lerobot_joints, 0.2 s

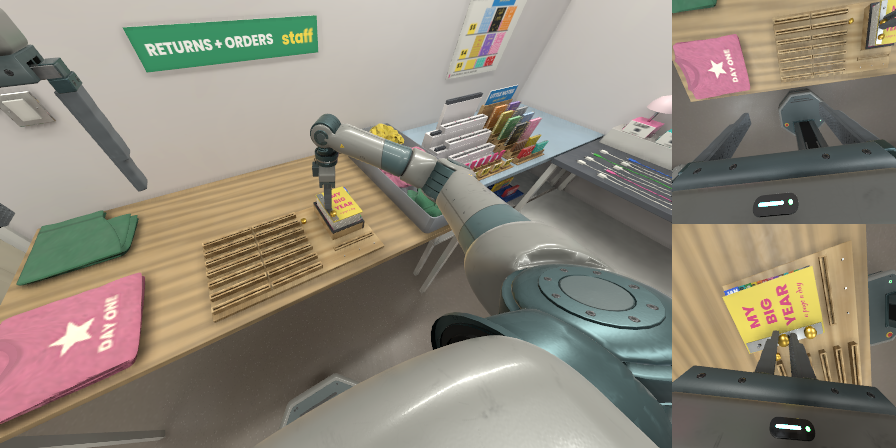R joints 63 39 -59 92 -110 103 161, 652 -281 920, 0 1 -100, -90 45 0, 20. L joints 122 37 -85 112 -56 102 -100, 461 154 1279, 0 0 -100, 0 -100 0, 128. Torso joints 740. Base. Camera 125 -37 1463, 59 -31 -75, -46 -89 0
{"right_j1.pos": 63.4, "right_j2.pos": 39.4, "right_j3.pos": -58.7, "right_j4.pos": 91.6, "right_j5.pos": -110.2, "right_j6.pos": 103.1, "right_j7.pos": 160.6, "right_grip.pos": 16, "left_j1.pos": 122.3, "left_j2.pos": 36.9, "left_j3.pos": -84.5, "left_j4.pos": 112.2, "left_j5.pos": -56.1, "left_j6.pos": 102.1, "left_j7.pos": -99.7, "left_grip.pos": 100, "t1.pos": 740.0, "forward.pos": 0.0, "left.pos": 0.0, "turn_left.pos": 0.0}

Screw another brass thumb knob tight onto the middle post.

{"right_j1.pos": 64.5, "right_j2.pos": 39.8, "right_j3.pos": -60.6, "right_j4.pos": 91.5, "right_j5.pos": -109.2, "right_j6.pos": 102.0, "right_j7.pos": 144.0, "right_grip.pos": 23, "left_j1.pos": 122.3, "left_j2.pos": 36.9, "left_j3.pos": -84.5, "left_j4.pos": 112.2, "left_j5.pos": -56.1, "left_j6.pos": 102.1, "left_j7.pos": -99.7, "left_grip.pos": 100, "t1.pos": 739.9, "forward.pos": 0.1, "left.pos": -0.1, "turn_left.pos": 0.0}
